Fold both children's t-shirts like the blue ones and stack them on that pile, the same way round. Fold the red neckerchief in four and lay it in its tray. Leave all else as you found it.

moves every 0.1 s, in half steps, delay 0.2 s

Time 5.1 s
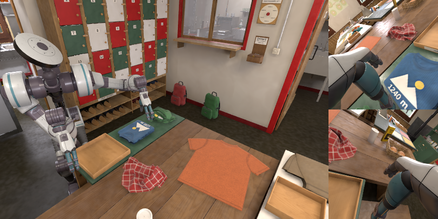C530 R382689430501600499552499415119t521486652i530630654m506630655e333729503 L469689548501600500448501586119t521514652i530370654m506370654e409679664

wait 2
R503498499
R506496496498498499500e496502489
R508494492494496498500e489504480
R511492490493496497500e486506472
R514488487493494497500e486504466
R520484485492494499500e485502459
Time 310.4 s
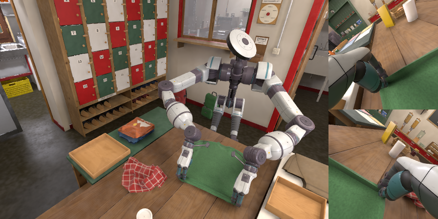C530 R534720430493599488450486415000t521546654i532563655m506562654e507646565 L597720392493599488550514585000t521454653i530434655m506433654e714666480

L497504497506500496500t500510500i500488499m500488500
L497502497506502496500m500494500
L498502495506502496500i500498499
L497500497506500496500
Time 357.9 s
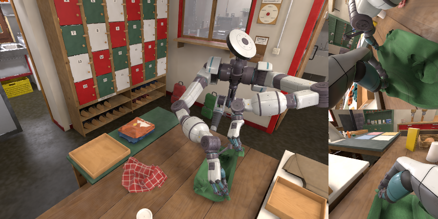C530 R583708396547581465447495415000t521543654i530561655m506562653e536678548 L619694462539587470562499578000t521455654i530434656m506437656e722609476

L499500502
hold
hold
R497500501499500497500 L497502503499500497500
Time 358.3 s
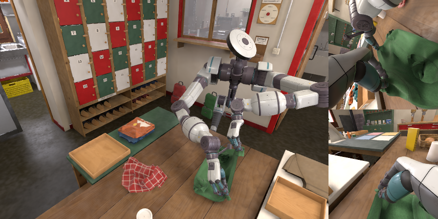C530 R583708396548581465447495415000t521543654i531562655m506561654e536678548 L619693462540587470562499579000t521455654i530434656m506437656e722609476

R497502503496500494500 L491504505498500495500
R491504507493500491500 L483506510497500492500
R485504509490500487500 L477510514494500489500
R480504511488502482500 L471516518491500485500
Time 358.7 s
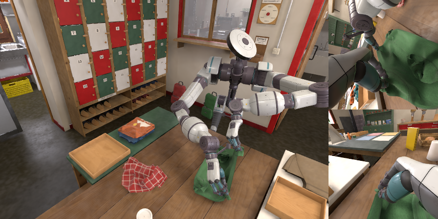C530 R583708397550579464447495415000t521543654i531562655m506561654e535679549 L618694462542585469562498579000t521455654i530434656m506437656e720609476

R479508513487502479500 L467520521490500483500e417498495
R481508514485500478500 L470524520488500482500e414498498
R481508514483500478500 L471524518488500482500
R481514514485500478500 L472528519488500482500
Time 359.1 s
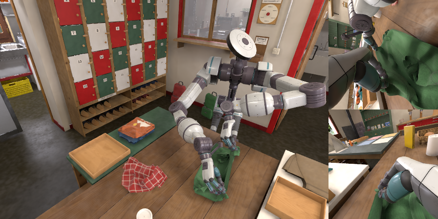C530 R580709399558570458446495416000t521543654i531562655m506561654e532684555 L613696465549580465562497579000t521455654i530434656m506437656e706609475

R481518514485500478500 L474532515488500482500
R482524512485500478500 L477538514488500482500
R482528512486500477500 L480542511488500482500e427522508
R486528507487500479500e492512518 L487544510489502484500e435520509
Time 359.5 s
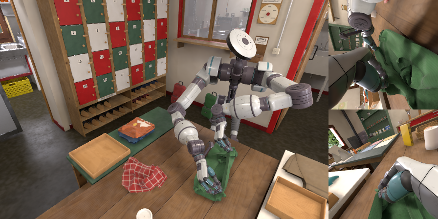C530 R576711402569554451445495417000t521543654i531562655m506561654e530691562 L607703469560568458561495579000t521455654i530434656m506437656e689611475

R491528505488500482500 L492542508492502488500
R497520503492500488500 L496532505495500491500
R497516501494500493500 L499522502496500494500
R500506500497500497500 L500510500
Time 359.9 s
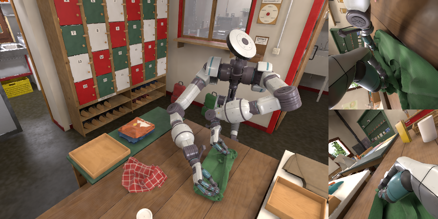C530 R574716403575539447444495417000t521543654i531562655m506561654e529694567 L605711470566558453561494579000t521455654i530434656m506437656e676616477

hold
R500500500
hold
hold
hold
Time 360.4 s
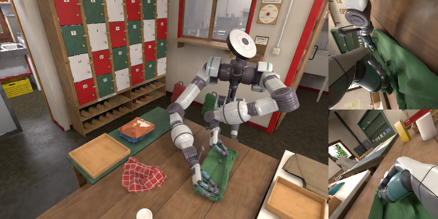C530 R574717403576537447444495417000t521543654i531562655m506561654e528694567 L605713470567556452561494579000t521455654i530434656m506437656e673618477

R503500499 L503500499
R506498496501500503500 L509500495
R509498493 L513500490
R513496490503502503500 L518498488502500501500
R516496487503502503500 L521498487501500503500
R520496489503500503500 L521498487501500503500e526492496
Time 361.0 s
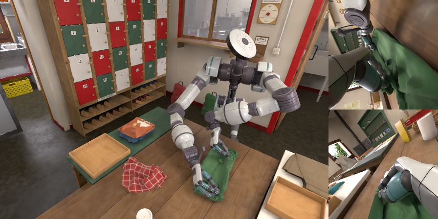C530 R575717403576538447445495417000t521543654i531562655m506561654e529694566 L607713469567556452561494579000t521455654i530434656m506437656e675618477

R518496488502500505500 L522498485e526490496
R516494489502500505500 L519498486501500503500e526490496
R515498491503500503500 L517500490e521494496
R510496491 L513498490
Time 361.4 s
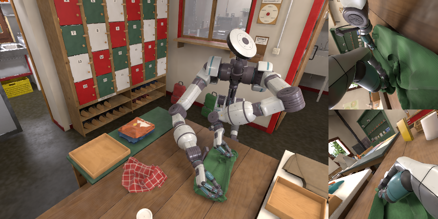C530 R578716400575541447444495417000t521543654i531562655m506561654e533694564 L611712466567558453561495579000t521455654i530434656m506437656e680616476

R507498494501500503500 L508498492
L503498497
R502500501
hold
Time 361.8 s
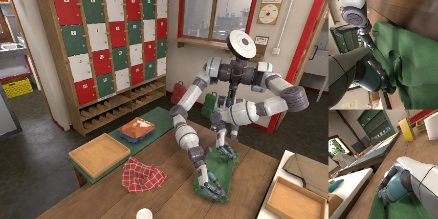C530 R581716399574543448445495417000t521543654i531562655m506561654e534696562 L614712464566559453561495579000t521455654i530434656m506437656e684615475

hold
hold
Rt501508498i499496499m500502500 L500500500502500501500t501490497i500506498m500502498
R498500499502500501500t501497499i499510501m500514501 Lt500501499i500494500m500491500
R498500499503500503500t501485500i499524501m500526502 L500500500503500503500t500514499i500482500m500480499
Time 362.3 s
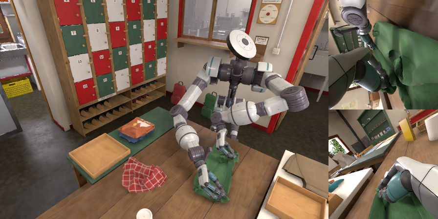C530 R581716399574544448445495417000t521544654i531562655m506561654e534696562 L614712464566559453561495579000t521455654i530434656m506437656e684615475

R498498499504500506500t501480500i500528500m500521501 L500500500502500505500t500518499i499478500m500476499
R499498502503500508500m500516500 L500500500502498505500t500517500i500480499
R499498502505500509500i500510499m500509499 L499500502504500506500t500509500i500491499
R499500502506500507500 L499498502504500506500t500503500m500497500
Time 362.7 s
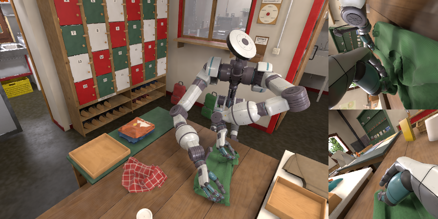C530 R581716399573546449445495417029t521532653i530581656m506583655e534695562 L614712464565561454561495579025t521465653i530420656m506420655e686615475

R500498500506500507500 L500498500504500506500
R500498500505500509500 L498500499504500506500
R500498500503500508500
R500498500 L500500500503500503500
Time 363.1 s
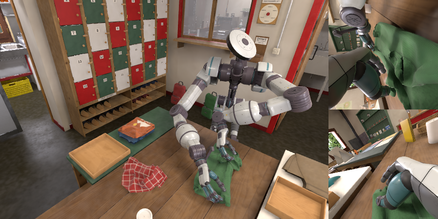C530 R580716399570552451445495417047t521524653i530591655m506592654e534695561 L614712464562565456561495579043t521474653i530411655m506411654e688616475

R498500499501500503500
R498500499502500501500
R500500500
hold
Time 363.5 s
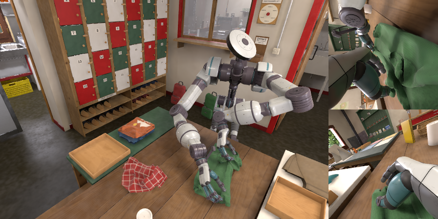C530 R580716399568555451445494417048t521524653i530591655m506592654e534694561 L613712464560567457561495579043t521474653i530411655m506411654e690616474

hold
R499494502503500503500t500498500i500503500m500503500 L499494502501500503500t500503500i500497500m500497500
R498486504504500506500t500494500i500507500m500506500 L499486502504500506500t500506500i500494500m500494500
R499472506508500512500t500493500i500507500m500507500 L500474500506500511500m500494500e530482500
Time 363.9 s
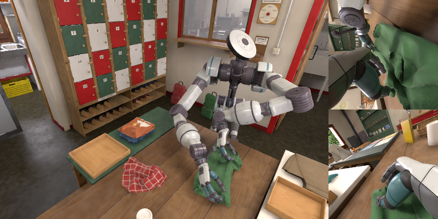C530 R580716399568556452445495417048t521524653i530591655m506592654e534694560 L613712464560567457561495579043t521474653i530411655m506411654e690616474

R502466510512500518500 L500466500509500515500e544478499
R508458508514498523500e493478491 L501460498511500520500e555480500
R512474507519498528500e488462471 L505468498515500522500
R518468499519500528500e492442462 L509468493516500524500
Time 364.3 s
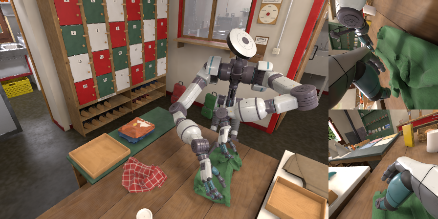C530 R580710401562565456446495416061t521517653i530599655m506599654e532689559 L613707465554574460562497579054t521479653i530405655m506404655e696613474

R521472496518500529500 L517476490516498524500
R534482493519498528500 L529482484514500523500
R539482486519498528500 L541486476514500523500
R546488485520500528500 L549488473516500524500
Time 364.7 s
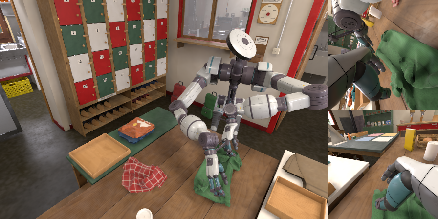C530 R583706401547581465447494416062t521517653i530599655m506599654e532680553 L615701464541586469562499579055t521479653i530405655m506404655e711611475

R548492484520500530500 L551492472517500522500e610510523
R548498486518500529500 L548502470516500524500e606514528
R543508486519500528500 L545512471514500523500e600524530
R539520486517500527500 L542526474513500521500e586532528
